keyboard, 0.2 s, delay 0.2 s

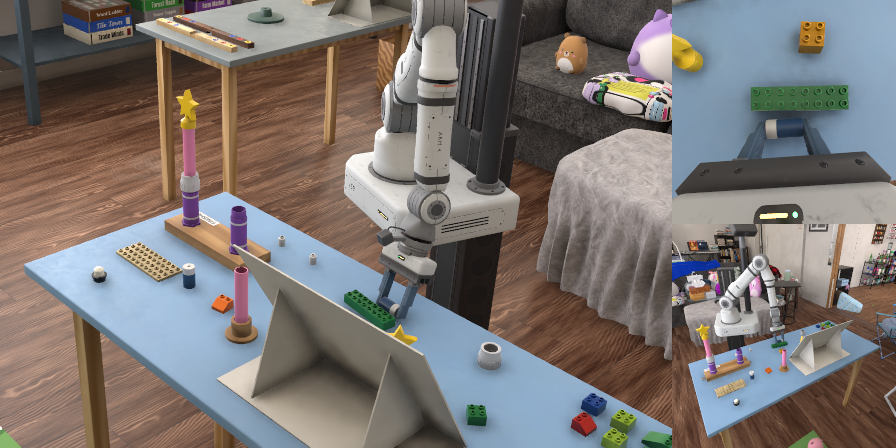R 162 1020 1578, -27 93 -24, -65 1 76, 49. Camera 1035, 2 47 88, 100 -5 0

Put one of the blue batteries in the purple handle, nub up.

> d1 r6 w1 e2 x3
